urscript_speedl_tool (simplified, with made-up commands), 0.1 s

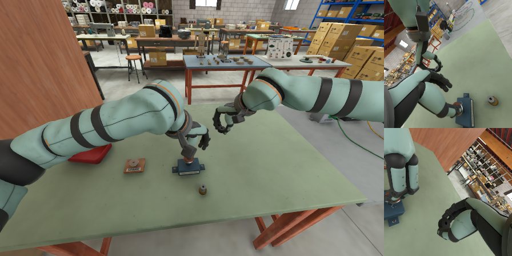R 109 309 374, 0 100 0, -53 0 85, 19, tips 13 24 104, 20 55 105, 5 55 105. L 20 306 272, 0 100 0, -68 0 -73, 40, tips 13 -13 104, 20 -66 105, 6 -66 105. Base. Camera 443, 2 64 77, 100 -3 0

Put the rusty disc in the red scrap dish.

right: speedl(in_tool([0.001, 0.004, 0.001, 0.00, 0.00, 0.00]), a=5)
right: rq_move(242)
right: set_thumb([0.000, 0.000, 0.000])
right: set_index([0.000, 0.000, 0.000])
right: set_middle([0.000, 0.000, 0.000])
left: speedl(in_tool([-0.078, -0.017, 0.171, 0.00, 0.00, 0.00]), a=5)
left: rq_move(126)
left: set_thumb([0.000, 0.000, 0.000])
left: set_index([0.000, 0.000, 0.000])
left: set_middle([0.000, 0.000, 0.000])
set_base([0.000, 0.000, 0.00])
